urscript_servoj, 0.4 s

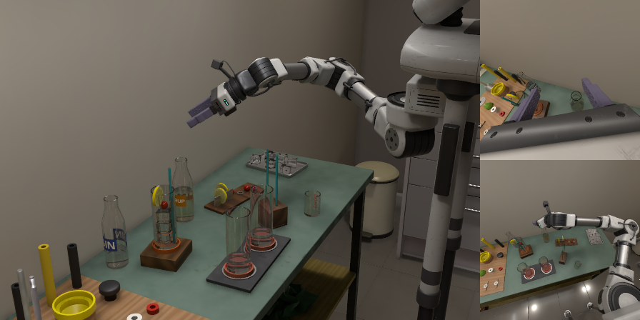R joints 42 102 -71 119 -116 65 59, 771 232 1177, 73 43 -53, 50 -87 -1, 83. Torso joints 652. Base. Camera -78 1536 1701, 44 -81 -39, -88 -47 -1
servoj([0.7264, 1.7823, -1.2339, 2.0798, -2.0323, 1.1261, 1.0248])
rq_move(64)
set_torso([0.652])
set_base([0.000, 0.000, 0.0000])

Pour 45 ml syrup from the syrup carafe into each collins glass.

servoj([0.7492, 1.7496, -1.2436, 2.0777, -2.0161, 1.0741, 0.9506])
set_base([0.000, 0.000, 0.0001])
